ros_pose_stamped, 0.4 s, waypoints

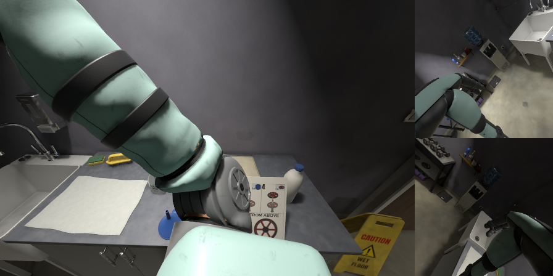R 468 9 693, 0 0 -100, 100 0 0, 81, tips 13 -10 103, 16 89 104, 3 77 105. L 351 438 657, 0 0 -100, -100 0 0, 81, tips 13 10 103, 18 -89 104, 3 -90 105. Base. Head -80 33. Camera 7 -85 699, 14 -82 -55, -99 -17 0
right_pose: {position: {x: 0.4676, y: 0.0089, z: 0.6927}, orientation: {x: 0.707, y: 0.707, z: 0.000, w: 0.000}}
right_gripper: {position: 0.0806}
right_thumb: {thumb_x: 0.0126, thumb_y: -0.0103, thumb_z: 0.1033}
right_index: {index_x: 0.0163, index_y: 0.0890, index_z: 0.1042}
right_middle: {middle_x: 0.0033, middle_y: 0.0772, middle_z: 0.1053}
left_pose: {position: {x: 0.3515, y: 0.4380, z: 0.6568}, orientation: {x: -0.707, y: 0.707, z: -0.001, w: 0.001}}
left_gripper: {position: 0.0806}
left_thumb: {thumb_x: 0.0127, thumb_y: 0.0103, thumb_z: 0.1033}
left_index: {index_x: 0.0178, index_y: -0.0890, index_z: 0.1043}
left_middle: {middle_x: 0.0035, middle_y: -0.0895, middle_z: 0.1053}
base: {forward: 0.0000, left: 0.0000, turn_left: 0.000}
head: {pan: -1.399, tilt: 0.583}

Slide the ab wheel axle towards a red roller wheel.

right_pose: {position: {x: 0.4675, y: 0.0089, z: 0.6927}, orientation: {x: 0.707, y: 0.707, z: 0.000, w: 0.000}}
right_gripper: {position: 0.0612}
right_index: {index_x: 0.0135, index_y: 0.0890, index_z: 0.1043}
right_middle: {middle_x: 0.0055, middle_y: 0.0367, middle_z: 0.0657}
left_pose: {position: {x: 0.3513, y: 0.4380, z: 0.6568}, orientation: {x: -0.707, y: 0.707, z: -0.001, w: 0.001}}
base: {forward: 0.0000, left: 0.0002, turn_left: 0.001}
head: {pan: -1.398, tilt: 0.583}
